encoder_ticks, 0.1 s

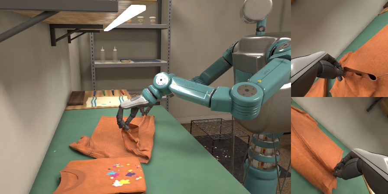R joints 51 16 -51 92 2 -74 52, 620 -85 33, 24 0 -97, 97 -1 24, 0, tips 15 39 125, 22 51 126, 4 45 123. L joints 67 36 -55 82 29 -61 46, 693 256 88, 22 2 -98, -97 -7 -22, 0, tips 16 -51 123, 20 -65 125, 5 -39 121. Torso joints 255. Base. Camera 628 1109 414, -1 -97 -24, -100 1 0
2623,2231,1471,3099,2072,1209,2644,0,15,39,125,22,51,126,4,45,123,2811,2461,1420,2977,2374,1355,2566,0,16,-51,123,20,-65,125,5,-39,121,255,0,0,2048

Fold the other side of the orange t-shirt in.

2623,2231,1471,3100,2072,1208,2644,0,19,73,109,19,28,115,5,40,120,2803,2493,1430,3038,2389,1323,2570,0,19,-76,110,20,-46,118,5,-38,120,255,0,0,2048
